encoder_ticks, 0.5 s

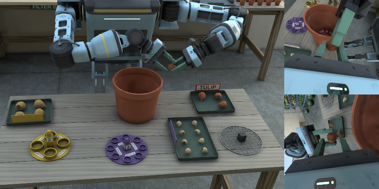R joints 105 7 -81 112 -123 54 -68, 388 196 992, 16 78 -61, 1 -62 -79, 44. L joints 109 81 -86 124 -47 53 116, 392 215 978, 1 -82 -57, -100 -1 -1, 35. Torso joints 396. Base. Camera 1711 -147 1780, -81 14 -58, 13 99 5
3247,2133,1131,3327,650,2668,1280,44,3283,2967,1072,3464,1516,2649,3371,35,396,0,0,2048

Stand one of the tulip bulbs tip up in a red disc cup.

3239,2119,1124,3311,637,2662,1279,31,3283,2967,1072,3464,1516,2649,3371,32,396,0,0,2048
